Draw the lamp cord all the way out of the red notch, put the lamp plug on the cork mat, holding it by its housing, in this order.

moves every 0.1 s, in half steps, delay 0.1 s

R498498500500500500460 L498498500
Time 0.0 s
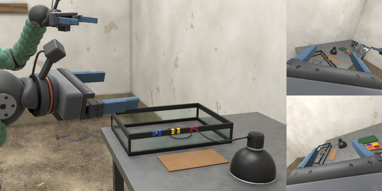C515 R487533397580507560557523421110e375630332 L449508549591507459458502409110e333559662

R500500512498498500460
R506504532496496502460
R511508556494494504460
R517512578492490506460
R521514594490488508460 L496496502
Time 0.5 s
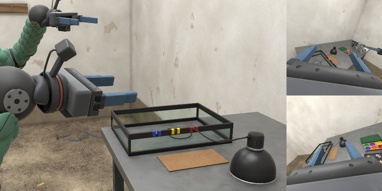C515 R490536408576512563560521423049e381627332 L449508549591507459458502409110e333559662

R521518600488488508500
R523520606486486508500
R521518606486486506500 L496498498
R523518608486484506500e577480545
R523520606486484508500
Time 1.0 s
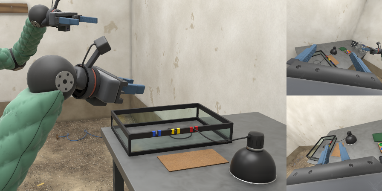C515 R495541433568523569567517428030e394621336 L449508549591507459458502409110e333559662

R523518608486486508500
R521518606486486506500
R521520606486484506500
R523520604488484506500
R523520604488486504500e565488577
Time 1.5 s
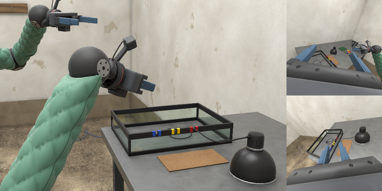C515 R503547464555537574577512437030e417615353 L449508549591507459458502409110e333559662

R523522604486486504500e561488581
R521526600486484504500e555486579
R521526600486484504500e553484579
R523530600486484504500
R523530598486486504500
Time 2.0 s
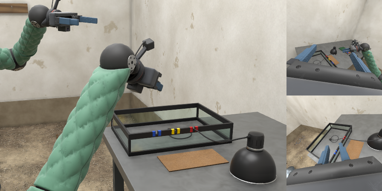C515 R509555492543549576584507447030e431611373 L449508549591507459458502409110e333559662

R521534596486486504500
R521538596486484502500
R521540594486484502500
R521544590486486502500e529484582
R521550588486484502500e523488584
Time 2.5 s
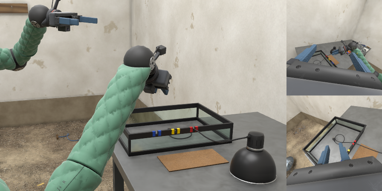C515 R515565516532559574590504457030e439606388 L449508549591507459458502409110e333559662

R519556586486484502500
R519564582486484502500
R519568576486486500500
R515572564490490500500
R511568550
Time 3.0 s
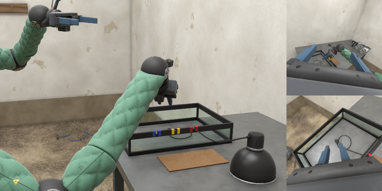C515 R520582538521569569596500470030e444603407 L449508549591507459458502409110e333559662

R510558532 L498496496
R506544520e490518530
R502526508e492514522
hold
hold
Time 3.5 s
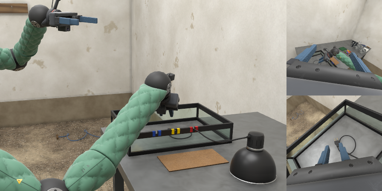C515 R522595545521570569596500471030e442606413 L449508549591507459458502409110e333559662

R498496498
hold
R498496498
R498494496
hold
R498494496
hold
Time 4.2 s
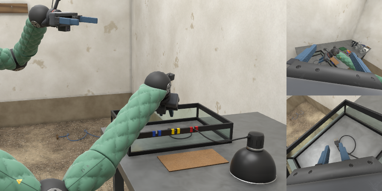C515 R522595545521569569596500471030e442606413 L449508549591507459458502409110e333559662

R498496498
hold
Re516474488
Re528452468
Re534438460
Re530440466
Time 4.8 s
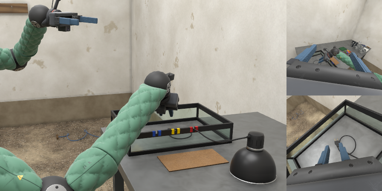C515 R522595545521570569596500471030e447599407 L449508549591507459458502409110e333559662

Re530434468
Re526438474
Re524440478
hold
hold
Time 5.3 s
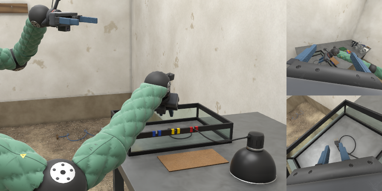C515 R522595545521569569596500471030e452585399 L449508549591507459458502409110e333559662

hold
hold
R502512510502500500500
R506528524504500498500
R510538534506500498500
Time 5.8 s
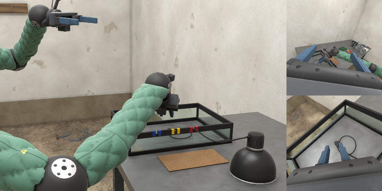C515 R523598548521569570596500471030e452586400 L449508549591507459458502409110e333559662

R512540536506502498500
R512542536504502498500
R510542532504502498500
R508538524
R508534512
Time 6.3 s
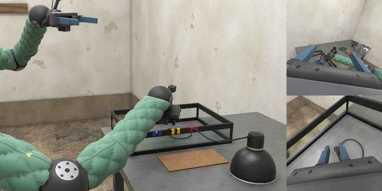C515 R526610557522566572595500470030e451591408 L449508549591507459458502409110e333559662

R506522506
R502516502
R500506498
R500500498
hold
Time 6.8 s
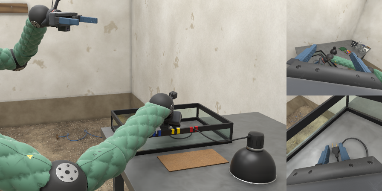C515 R527614558523566572595500470030e450593410 L449508549591507459458502409110e333559662

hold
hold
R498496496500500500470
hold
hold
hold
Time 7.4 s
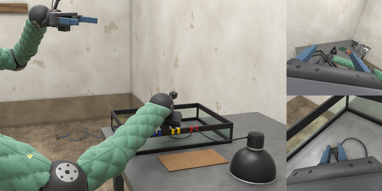C515 R528614558523566572595500470022e450593410 L449508549591507459458502409110e333559662

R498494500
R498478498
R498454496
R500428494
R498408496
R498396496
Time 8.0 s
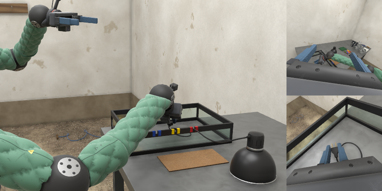C515 R528601557523566572595500470023e453587409 L449508549591507459458502409110e333559662

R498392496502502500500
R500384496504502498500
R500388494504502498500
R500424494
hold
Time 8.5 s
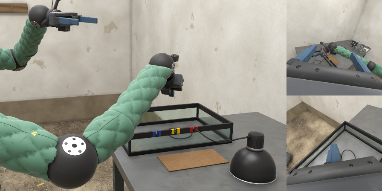C515 R528575556524564573595500468000e457575409 L449508549591507459458502409110e333559662

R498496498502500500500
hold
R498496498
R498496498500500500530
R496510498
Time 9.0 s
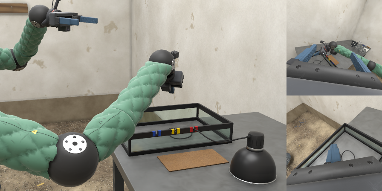C515 R528575557524564573595500468000e457575409 L449508549591507459458502409110e333559662

R498532498498502500500
R500550498498504500500
R500560500498504502500
R498566500496504502500
R498560500496506500500
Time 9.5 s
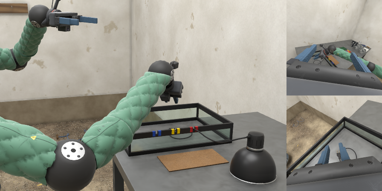C515 R528588557526565571594500466030e455581409 L449508549591507459458502409110e333559662

R498562500
R498564502498504500500
R498562500
R498560502
R500556500
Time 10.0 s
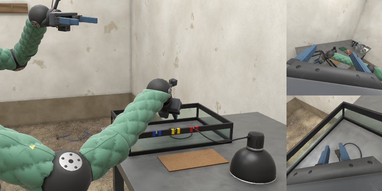C515 R528604558528567569593500463030e453586410 L449508549591507459458502409110e333559662

R502542502500500500500
R504532500
R504522500
R502512498
hold
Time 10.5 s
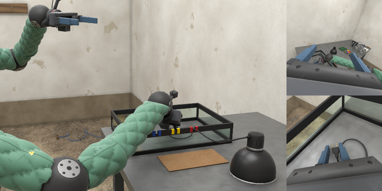C515 R529614559528567569593500463030e451591411 L449508549591507459458502409110e333559662

hold
hold
R498498496500500500470
hold
hold
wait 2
